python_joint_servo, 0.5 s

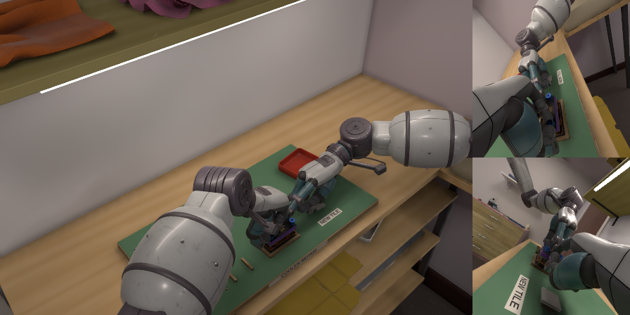R joints 55 47 -55 91 133 -54 -89, 619 -93 24, 0 61 -79, 2 79 61, 0, tips 44 95 117, 40 136 149, 8 49 80. L joints 71 44 -67 112 73 -58 -18, 589 33 62, 0 0 -100, -23 97 0, 0, tips 23 -44 132, 27 -70 135, 9 -56 79. Torso joints 502. Base. Camera 135 471 799, 61 -48 -63, -64 -77 -3
right.servo_j([0.960, 0.822, -0.956, 1.581, 2.314, -0.938, -1.551])
right.gripper.move(0.000)
right.move_thumb(0.044, 0.095, 0.117)
right.move_index(0.040, 0.136, 0.149)
right.move_middle(0.008, 0.049, 0.080)
left.servo_j([1.234, 0.773, -1.173, 1.954, 1.280, -1.018, -0.316])
left.gripper.move(0.000)
left.move_thumb(0.023, -0.044, 0.132)
left.move_index(0.027, -0.070, 0.135)
left.move_middle(0.009, -0.056, 0.079)
torso.move(0.502)
base.move(0.000, 0.000, 0.000)

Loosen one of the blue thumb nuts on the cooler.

right.servo_j([0.975, 0.826, -0.979, 1.585, 2.274, -0.925, -1.533])
right.move_index(0.037, 0.109, 0.155)
right.move_middle(0.007, 0.049, 0.080)
left.servo_j([1.139, 0.783, -1.120, 2.084, 0.857, -1.074, 0.306])
left.move_thumb(0.027, -0.058, 0.125)
left.move_index(0.030, -0.057, 0.127)
